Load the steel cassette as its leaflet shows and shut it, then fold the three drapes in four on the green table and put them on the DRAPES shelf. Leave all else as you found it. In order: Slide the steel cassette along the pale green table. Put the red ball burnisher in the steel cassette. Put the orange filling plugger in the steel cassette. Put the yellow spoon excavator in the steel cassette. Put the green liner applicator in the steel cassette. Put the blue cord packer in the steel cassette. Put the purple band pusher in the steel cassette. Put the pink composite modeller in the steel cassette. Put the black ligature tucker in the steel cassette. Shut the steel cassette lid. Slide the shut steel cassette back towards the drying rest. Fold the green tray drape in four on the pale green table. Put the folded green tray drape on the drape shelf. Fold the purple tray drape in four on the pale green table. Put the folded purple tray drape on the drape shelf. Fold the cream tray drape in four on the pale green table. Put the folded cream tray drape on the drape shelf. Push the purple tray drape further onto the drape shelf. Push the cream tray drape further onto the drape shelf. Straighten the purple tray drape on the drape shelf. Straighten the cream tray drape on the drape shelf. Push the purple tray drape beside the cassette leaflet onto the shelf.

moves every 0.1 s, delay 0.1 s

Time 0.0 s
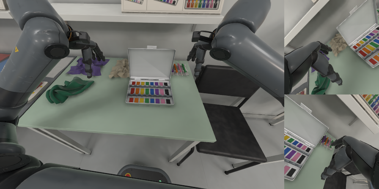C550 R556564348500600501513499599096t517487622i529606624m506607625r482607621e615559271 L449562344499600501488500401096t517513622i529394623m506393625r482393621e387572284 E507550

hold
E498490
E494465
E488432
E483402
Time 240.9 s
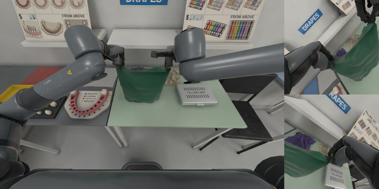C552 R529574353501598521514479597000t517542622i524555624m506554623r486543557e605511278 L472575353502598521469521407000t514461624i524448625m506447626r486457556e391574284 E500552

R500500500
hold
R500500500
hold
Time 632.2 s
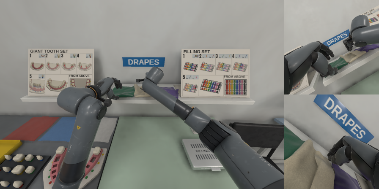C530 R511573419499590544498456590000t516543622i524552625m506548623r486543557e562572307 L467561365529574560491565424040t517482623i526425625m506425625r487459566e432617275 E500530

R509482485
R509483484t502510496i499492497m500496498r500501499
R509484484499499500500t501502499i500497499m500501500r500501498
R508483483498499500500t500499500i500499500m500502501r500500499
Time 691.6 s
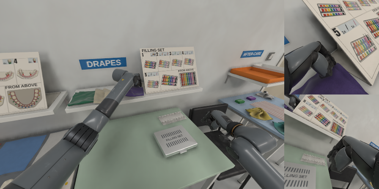C530 R586601356480580557504443582000t524543581i523547624m506544575r487540567e609606225 L494578425536588531483539410000t523457581i523459621m506456575r487460567e447576307 E500530

L489482496i500497501
L486484495i500499501
L485488496
L487492496
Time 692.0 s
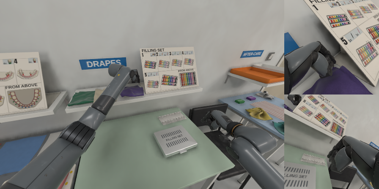C530 R586601356480580557504443582000t524543581i523547624m506544575r487540567e609606225 L489571423536588532483540410000t523456581i523454623m506456575r487460567e444574307 E500530

L491495497i500499500
Li500501500
Li500499500
Li500501500
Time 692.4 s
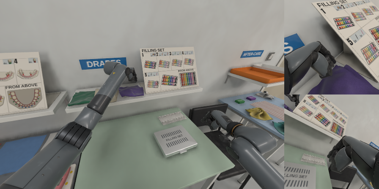C530 R586601356480580557504443582000t524543581i523547624m506544575r487540567e609606225 L485568422536588531483540410000t523456581i523453623m506456575r487460567e442575307 E500530

L500500500i500499500
L500501501i500501500
L500502502500498500500i500501500
L500503504499497501500
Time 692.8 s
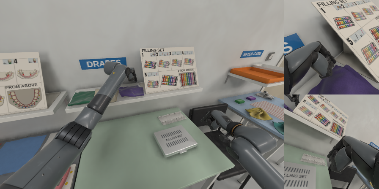C530 R586601356480580557504443582000t524543581i523547624m506544575r487540567e609606225 L485568423536588532483540410000t523456581i523453624m506456575r487460567e442575307 E500530

L500504505499497501500
L501503504500497500500
L500503504500497500500
L500503504500497500500
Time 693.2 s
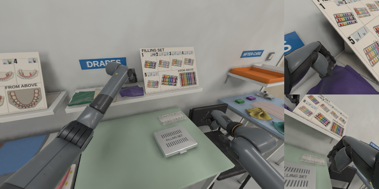C530 R586601356480580557504443582000t524543581i523547624m506544575r487540567e609606225 L485570424534588532487539409000t523456581i523453624m506456575r487460567e443574308 E500530

L500503504
L500504504500498500500
L501504504500498500500
L501504503500498500500
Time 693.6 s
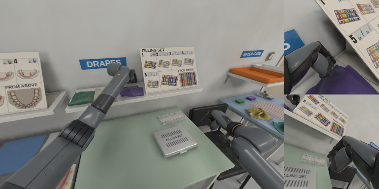C530 R586601356480580557504443582000t524543581i523547624m506544575r487540567e609606225 L485572426533588533490538408000t523456581i523453624m506456575r487460567e445573308 E500530

L500504503500498500500
L500503504500498500500
L500504504500498500500
L500504504500498500500
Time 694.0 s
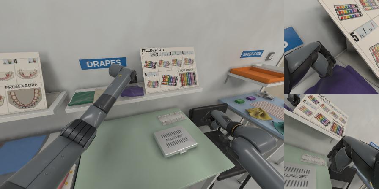C530 R586601356480580557504443582000t524543581i523547624m506544575r487540567e609606225 L485573428532588534493538408000t523456581i523453624m506456575r487460567e446572308 E500530

L500504504499498500500
L500504503500498500500
L500505503500498501500
L500505503
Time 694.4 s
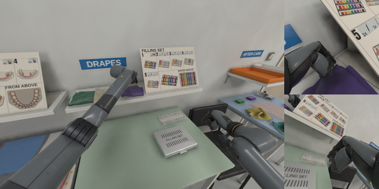C530 R586601356480580557504443582000t524543581i523547624m506544575r487540567e609606225 L485576430531589534495538407000t523456581i523453624m506456575r487460567e447571308 E500530

L501504502
L500505502
L500505502
L500504502
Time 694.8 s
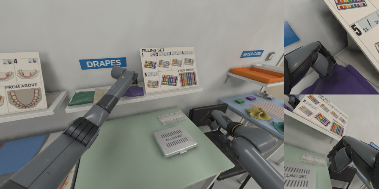C530 R586601356480580557504443582000t524543581i523547624m506544575r487540567e609606225 L485578431530589534496537407000t523456581i523453624m506456575r487460567e449570308 E500530

L500504501
L500504500
L499505500
L499504500
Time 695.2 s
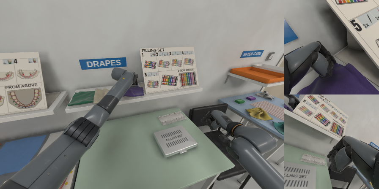C530 R586601356480580557504443582000t524543581i523547624m506544575r487540567e609606225 L485580431530589534496537407000t523456581i523453624m506456575r487460567e449571308 E500530

L500503500
L500503500
L500503500
L500502500
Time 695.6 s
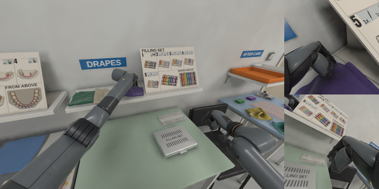C530 R586601356480580557504443582000t524543581i523547624m506544575r487540567e609606225 L485581431530589534496537407000t523456581i523453624m506456575r487460567e449571308 E500530

L500502500
L500503500
L500504500
L500500500
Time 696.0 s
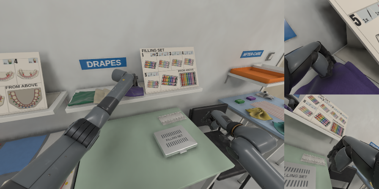C530 R586601356480580557504443582000t524543581i523547624m506544575r487540567e609606225 L485582431530589535496538407000t523456581i523453624m506456575r487460567e449572308 E500530

hold
hold
hold
hold
hold
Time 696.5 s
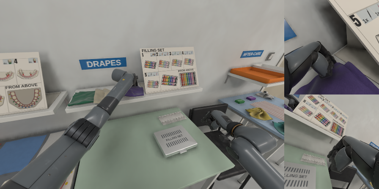C530 R586601356480580557504443582000t524543581i523547624m506544575r487540567e609606225 L485581431530589535496537407000t523456581i523453624m506456575r487460567e449572308 E500530

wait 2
L501501499
L502501497
L503500496
L503501496
L503500495
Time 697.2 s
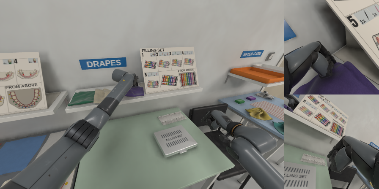C530 R586601356480580557504443582000t524543581i523547624m506544575r487540567e609606225 L486581430530589535496538407000t523456581i523453624m506456575r487460567e449573308 E500530

L503500495
L503501495
L503500495
L503500496
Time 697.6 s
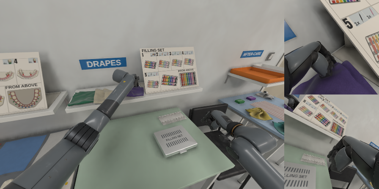C530 R586601356480580557504443582000t524543581i523547624m506544575r487540567e609606225 L487581428530589535496538407000t523456581i523453624m506456575r487460567e448576307 E500530

L503500498500500499500
L502501498
Li500501499
hold
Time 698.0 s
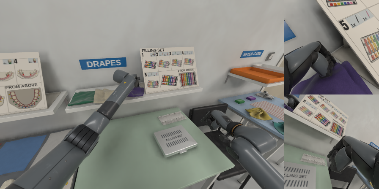C530 R586601356480580557504443582000t524543581i523547624m506544575r487540567e609606225 L489581427531589535496538407000t523456581i523453624m506456575r487460567e447578306 E500530

hold
L500498501i500499500
L501495501
L500490501e497492503
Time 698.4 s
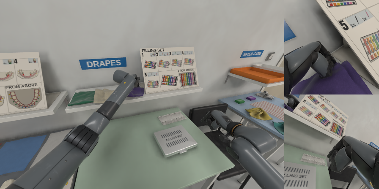C530 R586601356480580557504443582000t524543581i523547624m506544575r487540567e609606225 L489581427531589535496538407000t523457581i523453624m506456575r487460567e448577307 E500530

L499486500
L496482499
L496480498
L494480497
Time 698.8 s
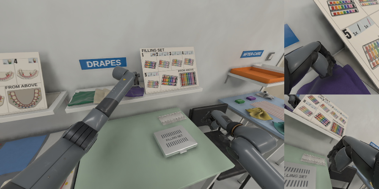C530 R586601356480580557504443582000t524543581i523547624m506544575r487540567e609606225 L488576427531589535496538407000t523457581i523453624m506456575r487460567e447574307 E500530

L492481496
L491484495
L492489495
L495495497
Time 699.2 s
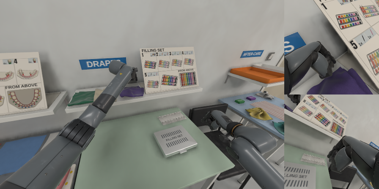C530 R586601356480580557504443582000t524543581i523547624m506544575r487540567e609606225 L485568425531588535496538407000t523457581i523453624m506456575r487460567e444572308 E500530

hold
hold
hold
Lt500499507i501491503
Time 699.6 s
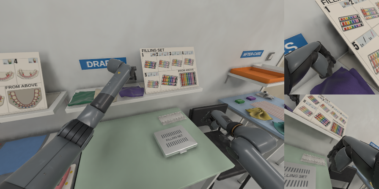C530 R586601356480580557504443582000t524543581i523547624m506544575r487540567e609606225 L484566425531589535496538407000t523457581i523453624m506456575r487460567e443572308 E500530

Lt498507528i502472505
Lt496531541i504457503
Lt495550534i505451498
Lt496549515i504464495
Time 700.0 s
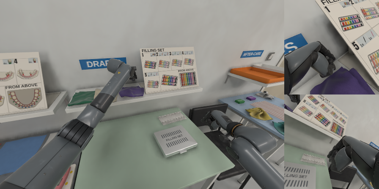C530 R586601356480580557504443582000t524543581i523547624m506544575r487540567e609606225 L484566425531589535496538407003t521463607i525431629m506456575r487460567e444572308 E500530

Lt498529501
Lt499513497
hold
hold
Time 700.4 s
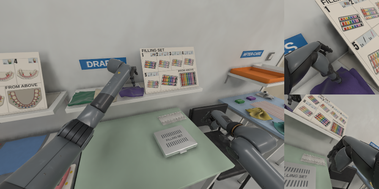C530 R586601356480580557504443582000t524543581i523547624m506544575r487540567e609606225 L484566425531589535496538407066t517511623i529399625m506456575r487460567e443572308 E500530

L500500499499500500500t500499500
L500500499498500500500t500498501i500498500
L501500498497501500500t500496501i500502500m500500499r500500499
L501500496496501500500i500501500
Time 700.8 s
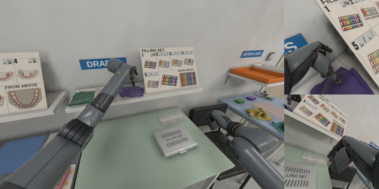C530 R586601356480580557504443582000t524543581i523547624m506544575r487540567e609606225 L484566424531589533496536407068t517512622i529399625m506456575r487460567e444572308 E500530

L502500495495501500500
L502501495494501499500t500496501i500502500
L502501495494501499500t500493502i500505501
L502501495494501499500t500496501i500502500m500500501r500500501
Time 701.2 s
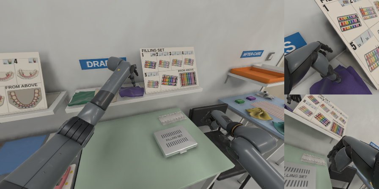C530 R586601356480580557504443582000t524543581i523547624m506544575r487540567e609606225 L485567422532591526495529405064t517508623i528400625m506456574r487460566e444570309 E500530

L502501495494501499500i500501500
L502501494494501499500t500494501i500505501m500500499r500499499
L502501494494501500500t500498499i500503499m500501500r500499500
L503501495494502500500t500498499i500502499
